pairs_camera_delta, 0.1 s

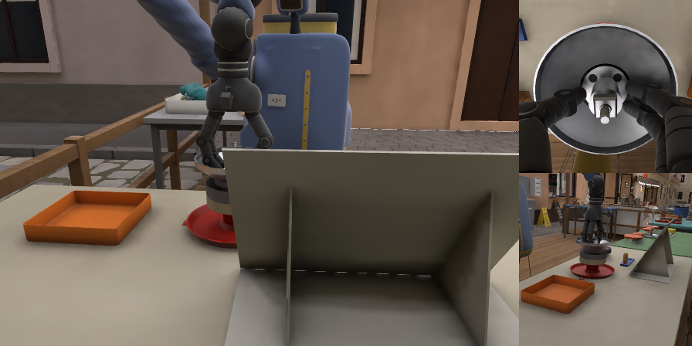R -51 -20 798, 0 95 32, -98 -6 18, 51, tips 0 -38 177, 15 36 178, -15 36 178. Base. Camera 1185, 0 -95 -32

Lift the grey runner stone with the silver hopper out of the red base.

position x=+0 y=+0 z=+0 grip=-4 thumb thumb_x=+0 thumb_y=+3 thumb_z=+0 index index_x=+0 index_y=-3 index_z=+0 middle middle_x=+0 middle_y=-3 middle_z=+0 | base forward=+0 left=+0 turn_left=+0.0
